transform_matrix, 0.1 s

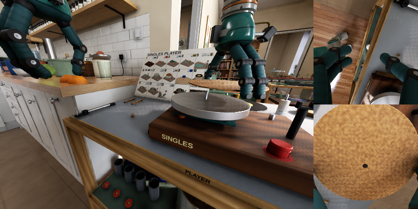R 460 -168 130, 1 0 -100, -100 1 -1, 126, tips 0 -93 133, 12 90 136, -12 90 136. L 416 196 176, 0 0 -100, 96 -28 0, 50, tips 0 34 145, 12 -33 147, -12 -32 147. Base. Head 0 19. Camera 192 0 176, 95 0 -32, 0 -100 0
right matrix: -0.011 -1.000 0.006 0.460 -1.000 0.011 0.003 -0.168 -0.003 -0.005 -1.000 0.130; gripper: 0.126; thumb: 0.000 -0.093 0.133; index: 0.012 0.090 0.136; middle: -0.012 0.090 0.136
left matrix: 0.279 0.960 0.000 0.416 0.960 -0.279 -0.004 0.196 -0.003 0.001 -1.000 0.176; gripper: 0.050; thumb: 0.000 0.034 0.145; index: 0.012 -0.033 0.147; middle: -0.012 -0.032 0.147
base: 0.000 0.000 0.000
head: -0.001 0.329

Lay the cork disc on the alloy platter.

right matrix: 0.007 -1.000 -0.003 0.453 -1.000 -0.007 0.003 -0.140 -0.003 0.003 -1.000 0.129; thumb: 0.000 -0.090 0.136; index: 0.012 0.088 0.137; middle: -0.012 0.087 0.137
left matrix: 0.278 0.960 0.000 0.416 0.960 -0.278 -0.004 0.196 -0.004 0.001 -1.000 0.176; thumb: 0.000 0.035 0.145; index: 0.012 -0.033 0.146; middle: -0.012 -0.032 0.146
